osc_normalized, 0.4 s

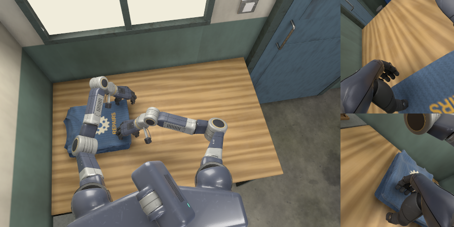R 415 98 69, 0 10 -100, 3 99 10, 62, tips 15 8 125, 21 85 125, 4 85 125, -13 84 122, -28 86 109. L 613 97 68, 0 11 -99, -3 99 11, 62, tips 15 -8 124, 21 -85 125, 4 -83 125, -13 -84 122, -29 -84 110. Base. Camera -5 -27 1314, 38 -8 -92, -17 -98 2

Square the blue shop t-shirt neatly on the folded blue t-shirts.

[0.002, -0.023, 0.015, 0.000, 0.000, 0.000, -0.27, 0.000, 0.008, 0.004, 0.000, 0.000, 0.000, 0.000, 0.000, 0.000, 0.000, 0.000, 0.000, 0.000, 0.000, 0.000, -0.001, -0.026, 0.016, 0.000, 0.000, 0.000, -0.25, 0.000, 0.000, 0.000, 0.004, 0.006, -0.001, 0.000, 0.000, 0.000, 0.000, 0.000, 0.000, 0.004, -0.006, -0.001, 0.000, 0.000, 0.000]
